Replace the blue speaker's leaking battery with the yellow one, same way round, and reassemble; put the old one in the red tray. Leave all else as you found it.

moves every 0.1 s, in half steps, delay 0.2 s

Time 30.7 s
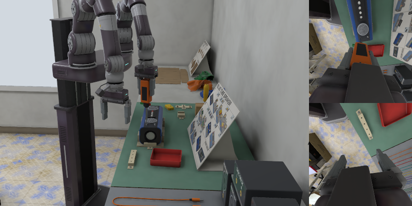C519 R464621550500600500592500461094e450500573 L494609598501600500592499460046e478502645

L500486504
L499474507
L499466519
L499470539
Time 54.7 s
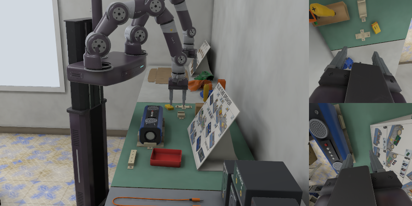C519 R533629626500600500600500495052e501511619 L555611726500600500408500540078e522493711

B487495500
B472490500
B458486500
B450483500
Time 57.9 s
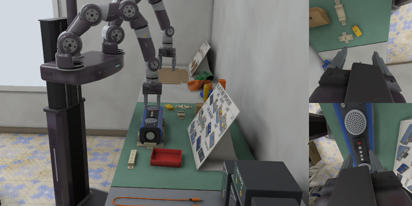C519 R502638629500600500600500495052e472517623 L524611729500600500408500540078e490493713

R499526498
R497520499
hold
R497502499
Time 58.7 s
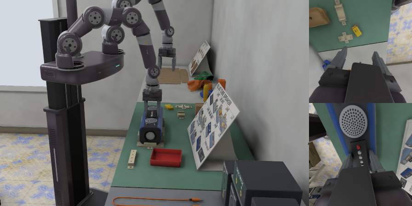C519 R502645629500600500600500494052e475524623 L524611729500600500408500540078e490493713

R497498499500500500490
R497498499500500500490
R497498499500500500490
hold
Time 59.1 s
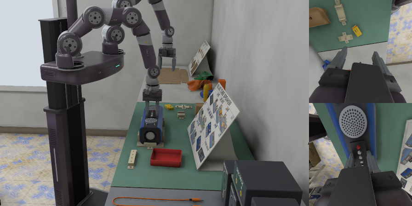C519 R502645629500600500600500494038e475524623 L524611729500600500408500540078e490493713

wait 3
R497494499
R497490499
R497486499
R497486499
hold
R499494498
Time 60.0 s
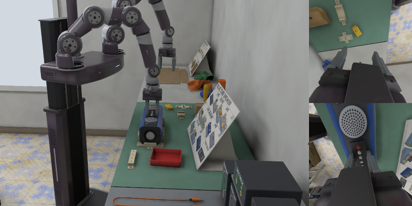C519 R502644629500600500600500494038e475523623 L524611729500600500408500540078e490493713

hold
hold
hold
R497484499 L493504479500498500500
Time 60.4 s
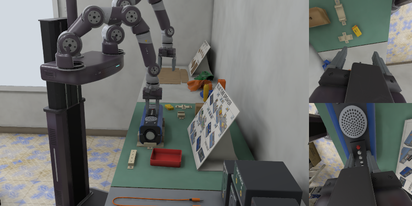C519 R502643629500600500600500494038e475522623 L524611729500600500408500540078e490493713

R497472499 L487512455500496500500
R497466499 L482520430500494500500
R497466499 L479524413499492498500
R497456499 L478528402499490498500
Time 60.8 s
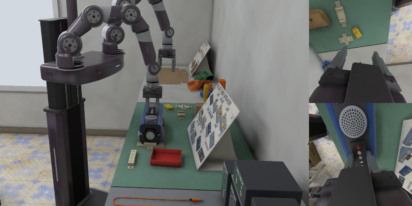C519 R502640629500600500600500494038e474520623 L523612725500600500408500539078e491493711

R497448495500502500500 L476528399500490500500
R497450474500510500500 L475528397500490500500
R500460450500520500500 L475528397497490499500
R502478417500534500500 L475530397497490499500
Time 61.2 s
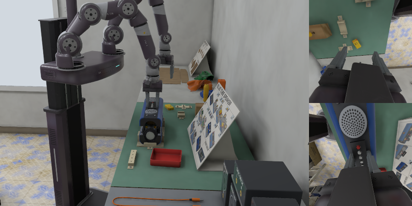C519 R502632629500600500600500493038e470513622 L519618706500600501405500533078e494495701

R503492393500544500500 L477530396497490499500
R502502383498548501500 L477530396499490498500
R502502383498550501500 L477528396500490500488
R502502383497550499500 L475528397498490501500
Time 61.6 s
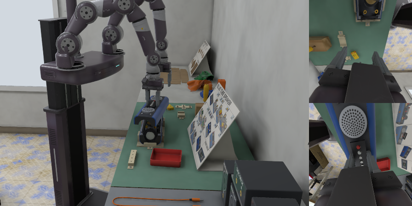C519 R503627617500600501597500476038e469509611 L515624688500600501404500526078e497499687

R502502383497548499500 L473530396497490499500
R503502382497548499500 L475532397497490499500
R503502382498548501500 L477530396497490499500
R503502382498550501500 L475530397498488501500
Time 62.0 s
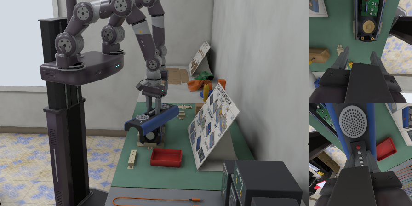C519 R503628590500600501580500441038e470510596 L510631664500600501402500518066e496504670

R503502382497550499500 L474530400498488501500
R503502382499550498500 L476528403497490499500
R502502384499548498500 L479526413497492499500
R504502383497548499500 L485528440
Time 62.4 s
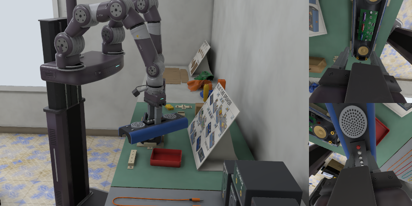C519 R504629568499600501558501419038e469514581 L506636645500600501401500511066e493511653

R504502383497548499500 L492528465498498501500
R505502385498548501500 L498518488
R505506390498548501500
R504524411497538499500
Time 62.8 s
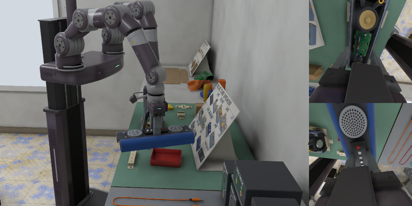C519 R505630540500600501523501403038e467521567 L502643629500600501400500507066e490518644

R501546440497526499500
R500564470497514499500
R500574491
R499578503
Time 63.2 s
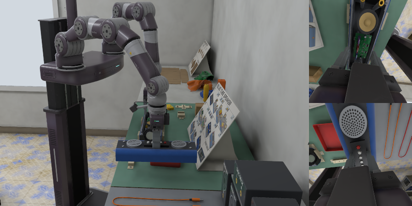C519 R505635522499600501496501400038e466533557 L502644629500600501400500507066e490519643

R498576505
R499562503
R499546503
R499530503
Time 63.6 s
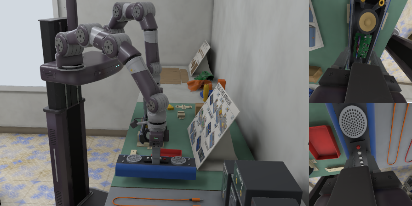C519 R505651520499600500493500400038e467547555 L502644629500600500400500507066e490519643

R498522505
hold
hold
hold
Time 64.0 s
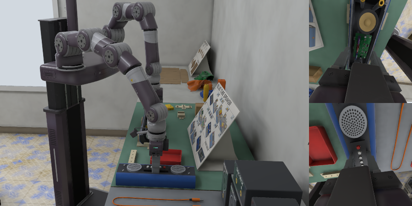C519 R505659520500600500494500400038e468554555 L502644629500600500400500507066e490519643

hold
hold
L498498505
hold
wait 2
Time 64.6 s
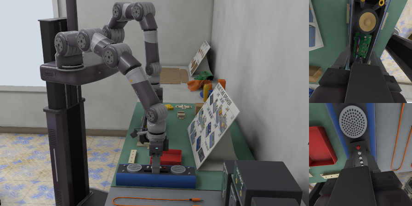C519 R505659520500600500494500400038e468554555 L502644629500600500400500507066e490519644

L497518506499498498500
L493538508
L493546508500498500500
L496544505
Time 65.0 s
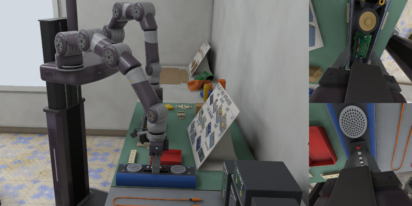C519 R505659520500600500494500400038e468555555 L502646630500600500400500506066e490520643

L499536503
L499526503
L499512503
hold
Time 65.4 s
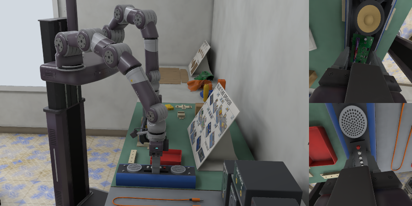C519 R505659520500600500494500400038e468554555 L501655630500600501400500505066e492528641

hold
L498498501500500500460
L499498503500500500460
L499498503500500500460
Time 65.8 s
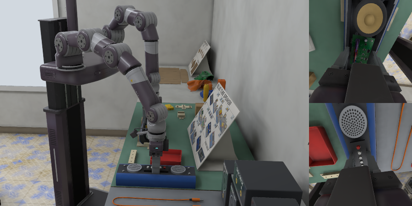C519 R505659520500600500494500400038e468554555 L501657630500600500400500505066e492530641

L499498503500500500490
L498498501500500500490
L498498501497500499490
hold
L499498503500500500500
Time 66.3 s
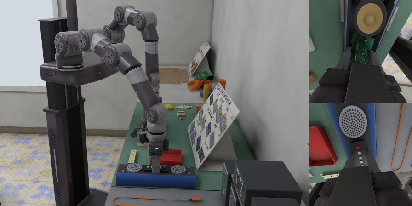C519 R505659520500600500494500400038e467554555 L501657630500600501400500505055e492530641

hold
hold
hold
R499496503
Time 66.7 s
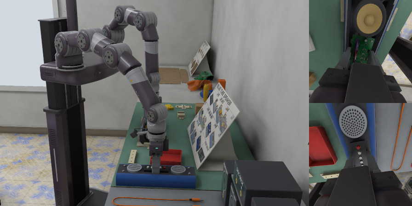C519 R505659520500600500494500400038e467554555 L501657630500600500400500505055e492530641

hold
hold
hold
R497498504500500500514
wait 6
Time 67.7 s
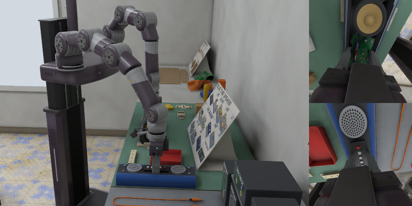C519 R505659520500600500494500400038e468554555 L501656630500600500400500505055e492530641

hold
R498490501 L499490503
R498472501 L499470503
R499452510 L499450503
R499440530 L497438504
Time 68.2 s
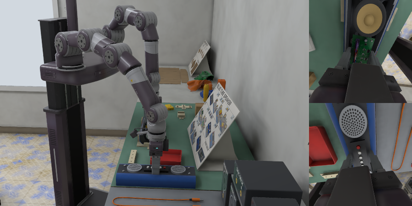C519 R505659520500600500494500400052e467554555 L501656630500600500400500505055e492529641

R497444557 L504436511
R494460585 L516446530
R493474604 L532464551
R496480612 L548484574
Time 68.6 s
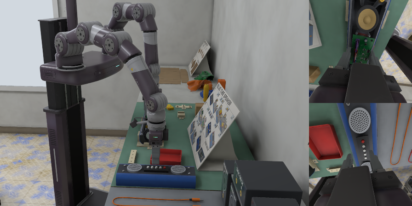C519 R505649526500600500494500400052e468541558 L501644631501600500400501505055e490518644

R496482612 L560500588
R494482613 L564506595
R493482611 L565508597
R493482611 L564514595
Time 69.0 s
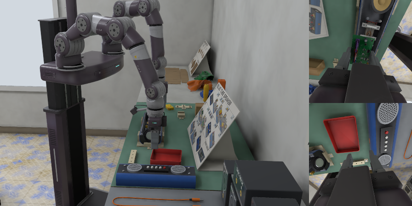C519 R504644547500600499494499400052e471530569 L510640644500600500400500505055e497514655

R493484611 L563522593
R493486611 L562530591
R493488611 L562534591
R493492611 L561538590
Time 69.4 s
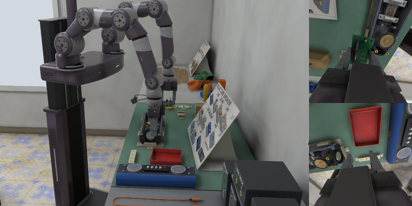C519 R504641570500600499494499400052e473522582 L524643663500600499400500505055e507517670

R495496610501500502468 L561540590
R493500611 L560540588
R493498611 L553546580
R493498611 L538558557
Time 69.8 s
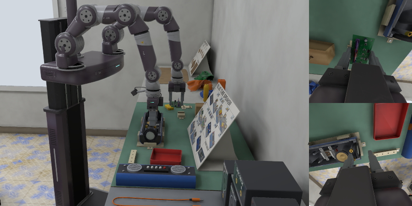C519 R503640593500600499493499400031e474519598 L537651681499600499400500505055e516526685

R493506604 L520564532
R494520588 L507554512
R494532563 L501538502
R496538534 L498526496
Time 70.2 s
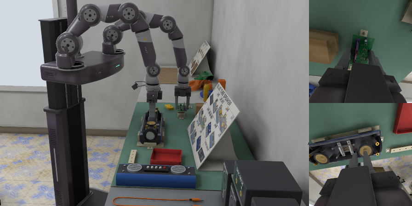C519 R502640615500600499493499400020e474519613 L545663693499600499400499505055e520539694

R497534511 L496518497
R498518501 L497508499
hold
hold
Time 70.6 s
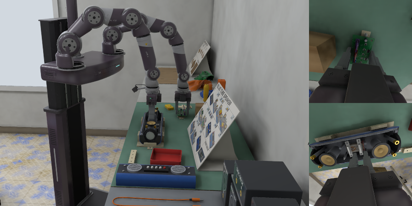C519 R502647624499600499493499400020e476525620 L546669694500600500400500505055e521545694

hold
hold
L497500499500500500511
R497500499
hold
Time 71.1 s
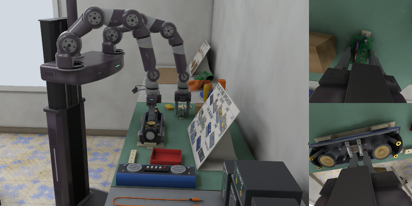C519 R502648624500600500494500400020e476526620 L546669694500600500400500505055e521545694

hold
R497504499 L497488499
R500522500 L497466499
R501536502501498497500 L496442497
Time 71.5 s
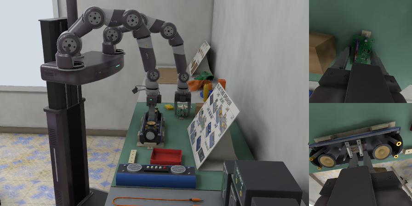C519 R502648624500600500494500400020e476526620 L546670694500600500400500505066e521546694

R500542500 L492422493
R497538499 L476420481
R496530497 L450432459
R497518499 L425448439499500503518
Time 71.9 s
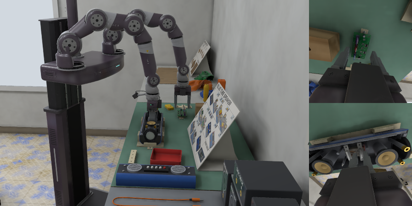C519 R502656624500600500494500400020e478532620 L545657693501600500400501505066e520536693

L414456431
R497500499500500500480 L413458429
L412464427
L411470426
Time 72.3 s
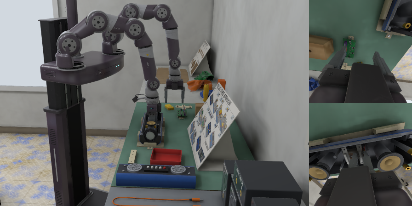C519 R502659624500600500494500400019e479536620 L531647681500600500400500505084e513522685

L408480425
L410494428
L420508434
L439524447e463524445
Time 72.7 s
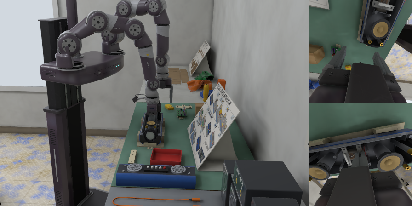C519 R502659624500600500494500400005e479536620 L512641666500600500400500505084e505514672

L467548470e495548462
L489560488
L499554498
L500536500
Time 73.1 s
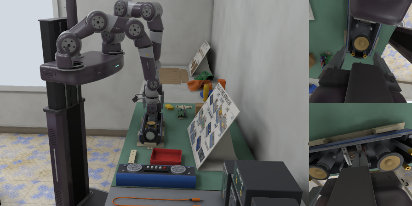C519 R502659624500600500494500400005e479537620 L502649658500600501400500505084e499519660

L498524501499500498500
L497516499
L497514499
L497518499
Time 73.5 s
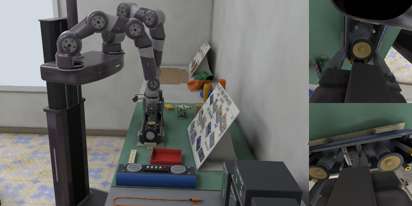C519 R502659624500600500494500400005e479536620 L502656658500600500400500505084e502528658

hold
hold
hold
R500496500
R500492500
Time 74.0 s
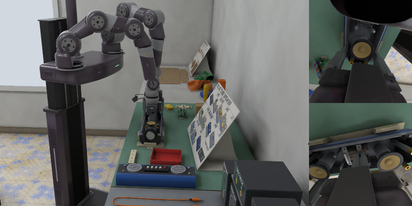C519 R502659624500600500494500400005e479536620 L502656658500600500400500505084e502528658

R500490500
R500488500
hold
hold
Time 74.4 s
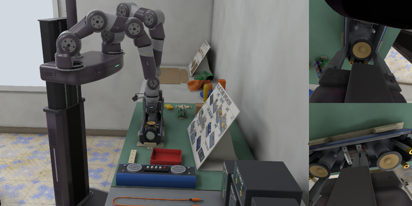C519 R502658624500600500494500400005e479536620 L502656658500600500400500505084e502528658

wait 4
R502498499
hold
hold
R500500500
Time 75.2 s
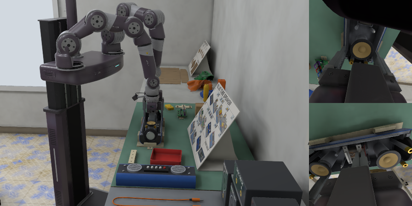C519 R502657624500600500494500400005e479535620 L502656658500600500400500505084e502528658

hold
R500488500
R499466498
R501446497
R502436499
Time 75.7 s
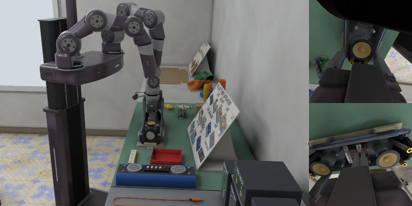C519 R502656624500600500494500400005e478534620 L502656658500600500400500505084e502528658

R509436488 L497506499
R525438470 L497486499
R542452447 L497458499
R556474428 L497428499
